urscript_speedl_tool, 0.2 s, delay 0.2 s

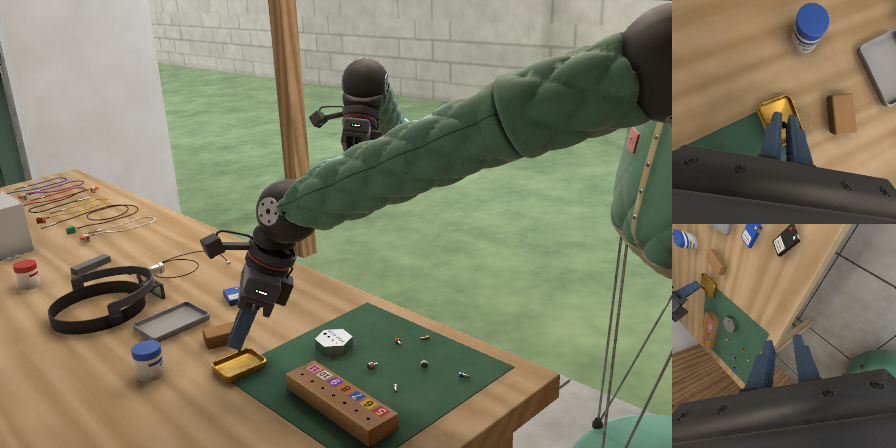R -2 415 1252, -20 85 -48, 5 50 86, 24. L -179 516 910, -44 90 -3, -7 0 100, 7. Camera 568, -2 36 93, 100 7 0

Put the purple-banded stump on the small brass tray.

speedl(in_tool([-0.001, 0.000, -0.003, 0.00, 0.00, 0.00]), a=5) # right
rq_move(200) # right
speedl(in_tool([0.000, 0.001, -0.004, 0.00, 0.00, 0.00]), a=5) # left
rq_move(244) # left
